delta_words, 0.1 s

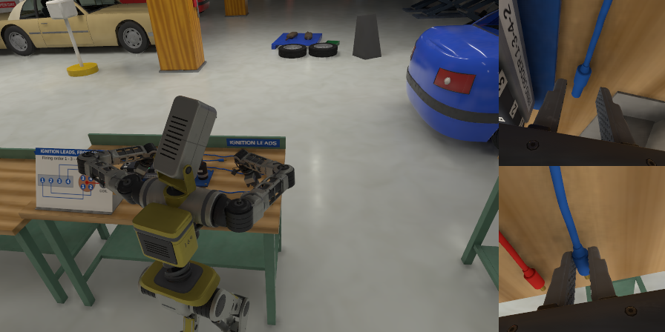R -4 982 1264, 36 93 -4, 14 -1 99, 16. L -630 953 1362, -49 87 7, -14 0 -99, 34. Base. Camera 1013, -3 55 83, 100 6 0

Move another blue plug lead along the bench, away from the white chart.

R right 0 close 16 L left 14 down 25 away 2 tipaway 0 B500500500
